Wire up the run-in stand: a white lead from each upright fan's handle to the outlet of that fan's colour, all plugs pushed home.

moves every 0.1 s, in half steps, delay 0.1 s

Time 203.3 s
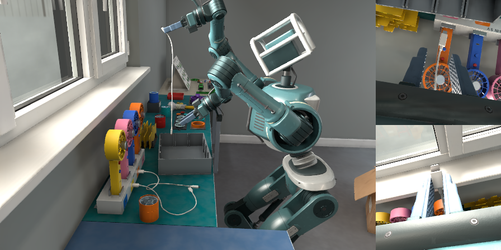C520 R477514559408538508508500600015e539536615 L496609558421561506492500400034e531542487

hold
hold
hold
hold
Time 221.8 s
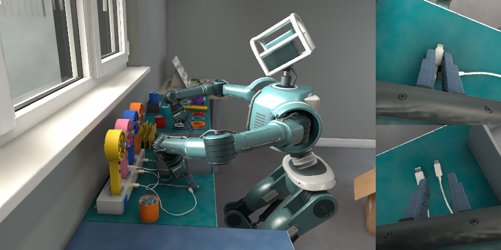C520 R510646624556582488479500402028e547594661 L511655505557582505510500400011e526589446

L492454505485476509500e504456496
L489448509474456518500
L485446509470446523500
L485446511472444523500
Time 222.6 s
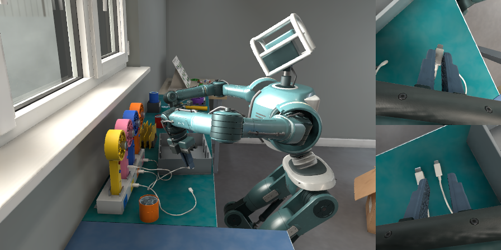C520 R510646624556582488479500402028e547594661 L505635510528596506574482436011e530569444

L467484533486438521500
L463490537488438523500e493466533
L460494542490438523500e491466539
L458496542494436523500e490472541
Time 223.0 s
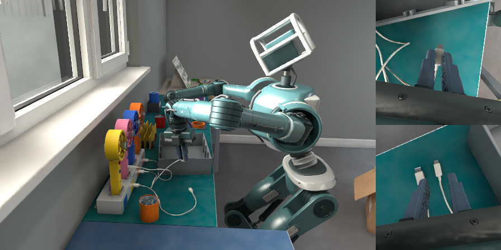C520 R510646624556582488479500402028e547594661 L497633518509599505597492477011e528562451

L456498542498436522500e489478539
L458498544500436522500e492478541
L458498544504436522500e492478545
L456498544506436524500
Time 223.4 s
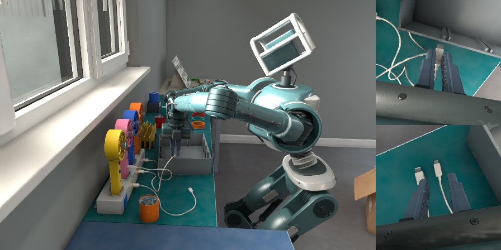C520 R510646624556582488479500402028e547594661 L488632527491599505597508524011e526558460

L458498544510438523500
L458496544512438523500
L458496542514438523500e496482551
L458496544518438522500e499480554
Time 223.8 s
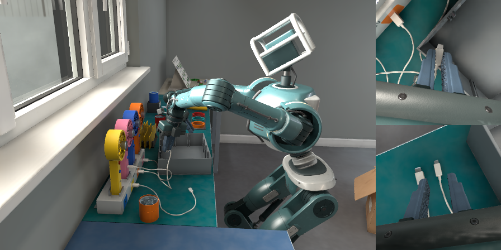C520 R510646624556582488479500402028e547594661 L479632536472596504574518565011e525554470

L456496544522438524500
L458496542524440524500
L458496544526442524500
L458494544528444522500
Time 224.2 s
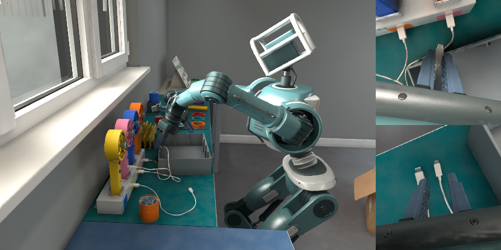C520 R510646624556582488479500402028e547594661 L469631546454589504535514593011e524552481

L454496542530450521500
L453500534526458520500e496510547
L458502522517474513500e497510534
L469502511
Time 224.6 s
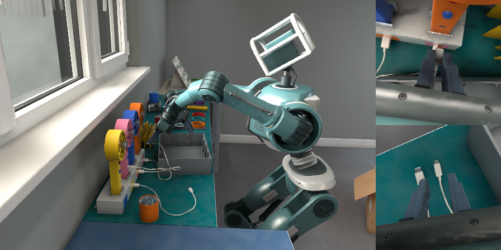C520 R510646624556582488479500402028e547594661 L460631553442581503505500600011e523554490

L484504501
hold
hold
hold
L494500497500500498500
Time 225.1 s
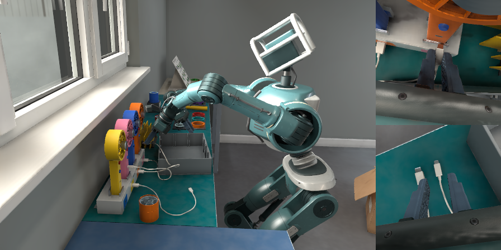C520 R510646624556582488479500402028e547594661 L458631553442581504505499600011e523556491

L490502495
L490502495
L490502499
L490500501
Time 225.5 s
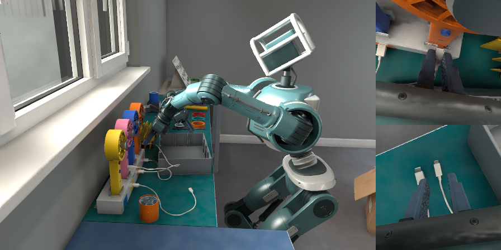C520 R510646624556582488479500402028e547594661 L456632553442582504505499600011e522557490

L490500501
L490500501
L486500501
R500500500 L482500502
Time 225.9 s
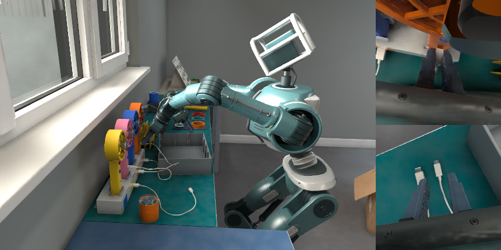C520 R511646624556582488479500402028e547594661 L454632553443582503505499600011e522558491

L476500502
L476500502
L476500502
L476500502
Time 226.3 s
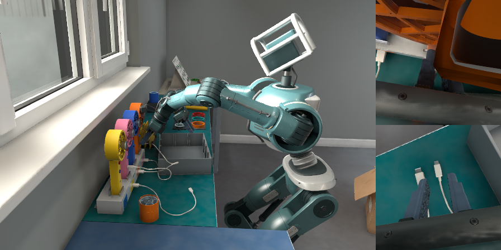C520 R511646624556582488479500402028e547594661 L453632553444583503504499600011e521560492

hold
hold
L482500502
L490500501
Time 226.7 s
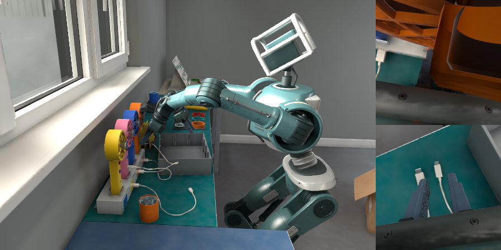C520 R511646624556582488479500402028e547594661 L453632553445583503504500600011e521560492

L496500500
L500498500
L502498502
hold
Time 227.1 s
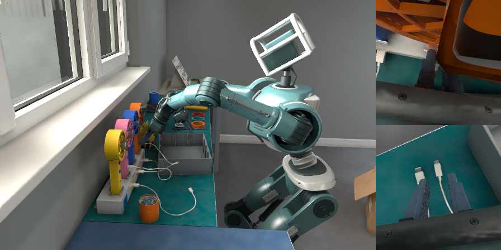C520 R510646624556582488479500402028e547594661 L453632553443582503505499600011e521559491

hold
R508512499
R514526499
R522538498500498498500
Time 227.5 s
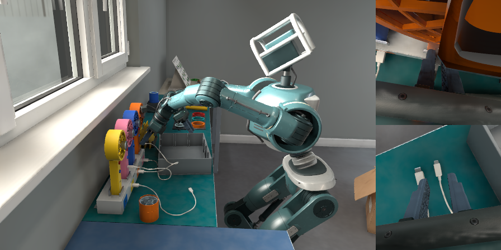C520 R511648624556582488479500402028e548595662 L453632553443582503505499600011e521559491

R524542496
R522536496
R516524499
R510514499
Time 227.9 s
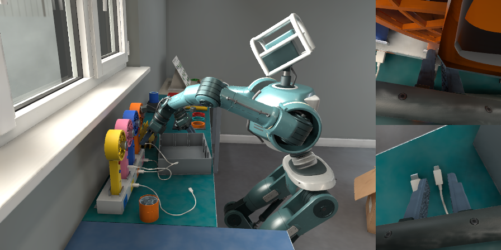C520 R516655623557582488480500402028e550598663 L453632553442582503504499600011e521559491

R506510499
R504504500
hold
R500500500
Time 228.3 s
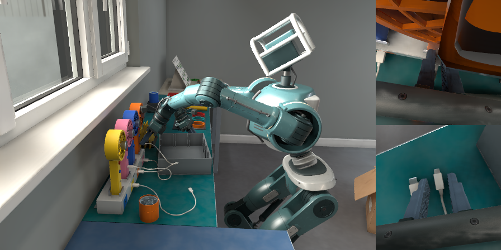C520 R517657623557582488480500402028e551598663 L453632553442582503504499600011e521559491

hold
R500500500500500500472
hold
R500502500e498490500
Re498490500
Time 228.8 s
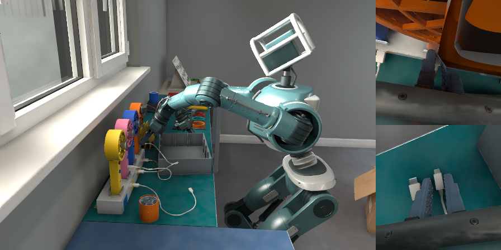C520 R517657623557582488480500402012e551597663 L453632553442582503504499600011e521559491

hold
hold
L502498502500500500516
hold
hold
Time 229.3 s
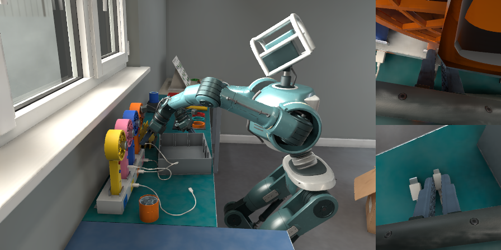C520 R517657623557582488480500402011e550597663 L453632553442582503504499600016e521559491

hold
R502498498 L500500498
R500482498502504504500 L506490497
R498460500505508506500 L516480499e510476495
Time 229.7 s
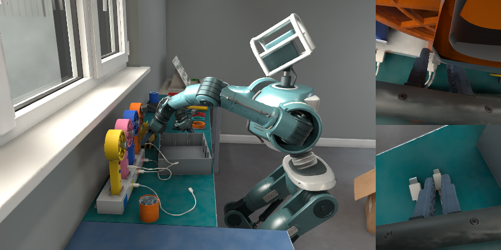C520 R517657623557582488479500402011e551596663 L453631553442582503504499600027e522558491

R496436502509514509500 L526466498498502500500
R494422503515524515500 L530460497496506500500
R488424501522540522500 L532464497488516503500
R480434502525552530500 L530474497480526506500
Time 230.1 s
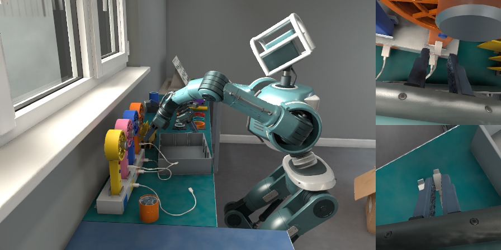C520 R516643623547588489465506406011e556590667 L459624552442581503508501600027e525551488

R476444504525558532500 L526482500477532508500
R476452504521560532500 L522488498477532508500e514476499
R476454502515560533500 L520494498477532508500e514476501
R476452502511562535500 L520496498475532508500
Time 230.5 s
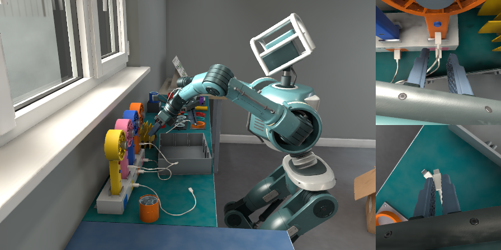C520 R511631623519598490428507431011e563586670 L464621552438578504530519594027e528546487

R476452502505562534500 L520496498475532508500
R476450502499562534500 L518494498475532508500
R476448502495562535500 L516494499475530508500
R476444502491562535500 L518496498473530508500
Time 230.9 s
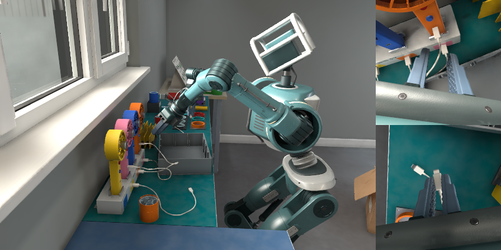C520 R506621624489599491405487470011e570584673 L468620552434575504549538579027e530543487

R476444502487562535500 L518496498473530508500
R476442504485560535500 L518496498473530508507e517480509
R476438504481560536500 L518494498473530508500
R478436504477558536500 L520494498473530508500
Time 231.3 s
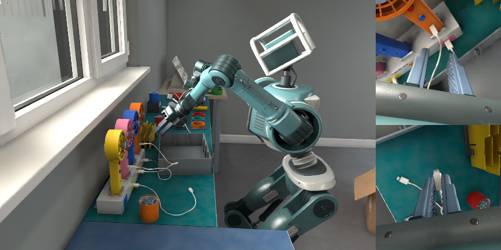C520 R500608624460591494409461516011e575583675 L472619551430572505561556556034e533539489

R478434504475556538500 L518496498471528509500
R478430504471554539500 L518496498471528509500
R478426504465550539500 L518494498471528509500
R480426504463546539500 L520494498471528509500
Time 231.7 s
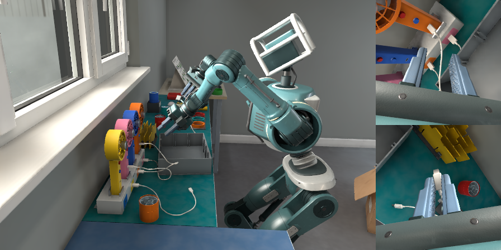C520 R496594625434575500438446558011e578583675 L476618551427568505566569529034e536536490

R480426504459542540500 L518494498471528509500e522480516
R480424502456538542500 L518496498471526509500
R482424504454536542500 L518496498471526509500
R482424504452532542500e508494499 L520496498469526509500
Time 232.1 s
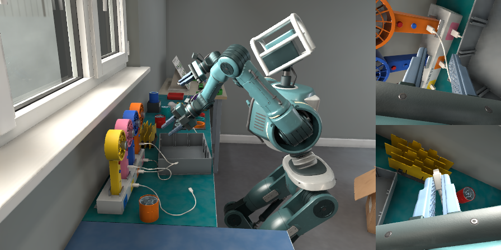C520 R491578626415553504476456587011e580582676 L480617551423564506564577499034e540532493

R482424502450526543500e508494501 L518494498469526511500
R484426503451522540500 L516494499471522509500
R492456503468514527500 L510498499482514506500
R498484500
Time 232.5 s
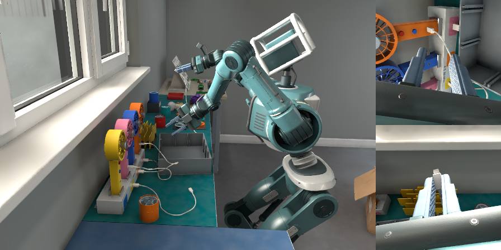C520 R488562627404527507503486599011e581581676 L484615550420560506557577472034e544529496

L502500500498500500500
L500500500
R500502500 L500500500
R498498500498500500500 L500500500500502500500
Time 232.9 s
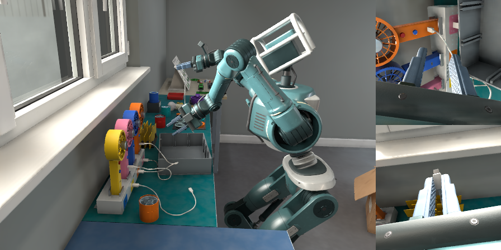C520 R488561627404525507504488599011e581582676 L484615550420560505556577470034e544529497

R496470500489502509500 L508498499488510503500
R494440501479506518500 L514496499476518506500e500500496
R496432500483506514500 L518496498469522509500e502500498
R498442500493502507500 L518496496467524509500e511494507
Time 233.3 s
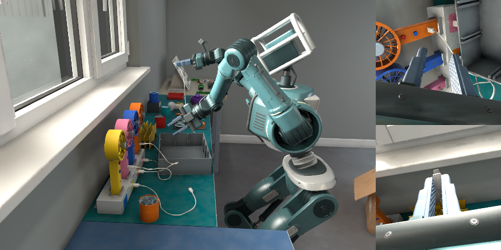C520 R487553627402519508508498600011e577580675 L486615550419558506550575457034e544529496

R502456500498500502500 L520494498467524511500e506496503
R502466500 L518492498467522511500e500498500
R497464494 L518496498467522509500
R497456492 L518496498465522509500e511494509
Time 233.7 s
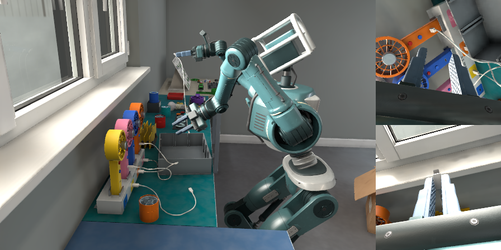C520 R487544627402517508508500600011e573577673 L490614549416554506535564432034e546527498

R501450484 L520494498465522509500e502500504
R498452474 L520494498467520509500e505496506
R495456462 L518494498467520509500e500500504
R494458456 L518496498465520511500e503500506
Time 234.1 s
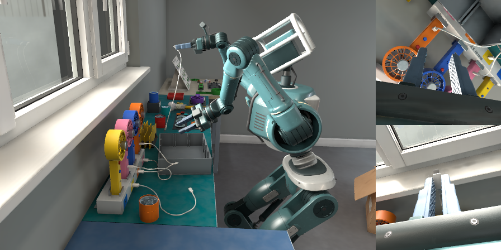C520 R486534622402518508508500600011e565570669 L494613549413549506519545413034e547527499

R493458444 L518496498465520509500e505500508
R492460436 L518496498465520509500e500502504
R489464427 L518494500465518511500e503500510
R487468417 L516496505465518509500e503502514
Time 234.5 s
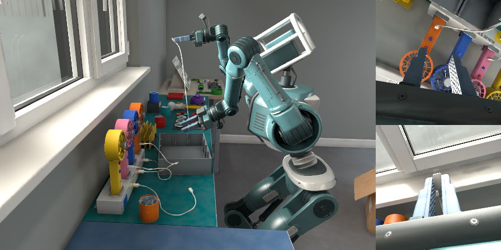C520 R485525610402518508508500600011e554561660 L498612549411545507503521402034e547527500

R488468407 L510498521469514509500e491512517
R487470399e455444426 L501502534476512506500e478522520
R485474399e461448423 L495504539486506503500e471528517
R487476403e467454423 L491504533e479522514
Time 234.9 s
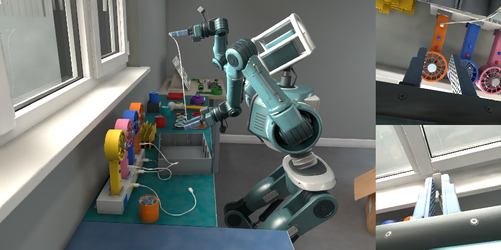C520 R481518590402517508508500600011e544549644 L500612554409541507492500400034e544531504

R488482411e473462426 L494504521e491512509
R489484421
R492488430
R493494438
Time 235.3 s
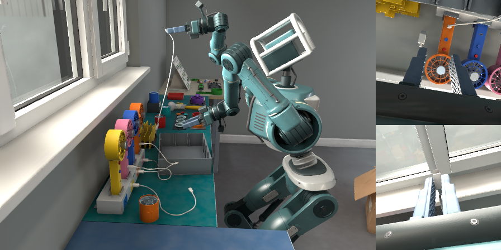C520 R479514572402517508508500600011e539542629 L499612558409541507492500400034e543532505

R492498451
R494500460
R495500470
R496500478
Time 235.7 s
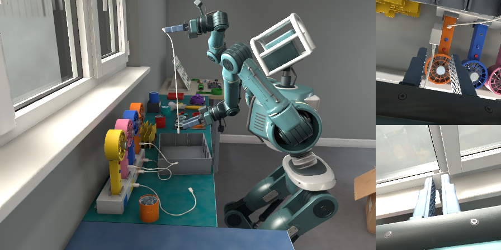C520 R478514562402517508508500600011e537540621 L499612557409541507492500400034e543532505

R499500486
R499500494
hold
hold
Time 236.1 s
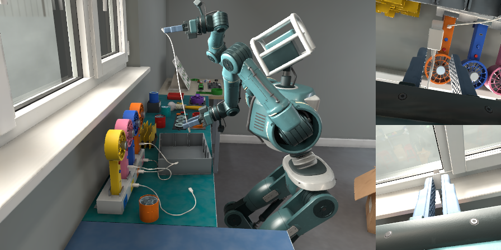C520 R477514559402517508508500600011e537540620 L499612557409541507492500400034e543532505

hold
hold
hold
hold
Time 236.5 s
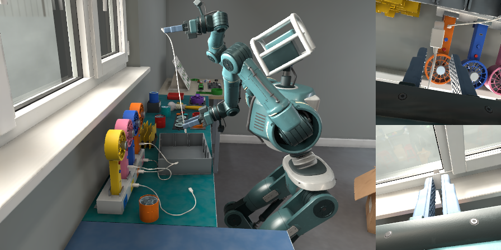C520 R477514559402517508508500600011e537540620 L499612557409541507492500400034e543532505

hold
hold
hold
hold
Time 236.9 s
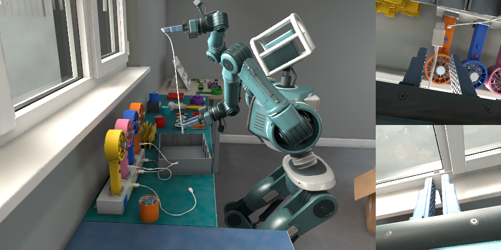C520 R477514559402517508508500600011e537540620 L499612557409541507492500400034e543532505

hold
hold
hold
hold
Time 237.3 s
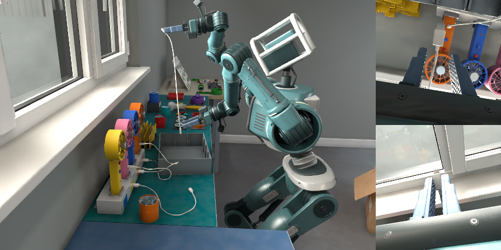C520 R477514559402517508508500600011e537540620 L499612557409541507492500400034e543532505

hold
hold
hold
hold
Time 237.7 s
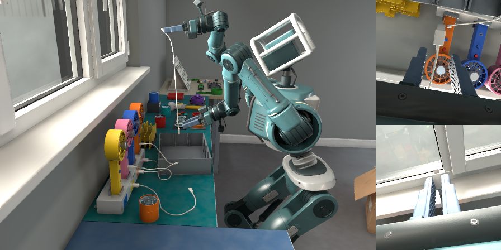C520 R477514559402517508508500600011e537540620 L499612557409541507492500400034e543532505

hold
hold
hold
hold
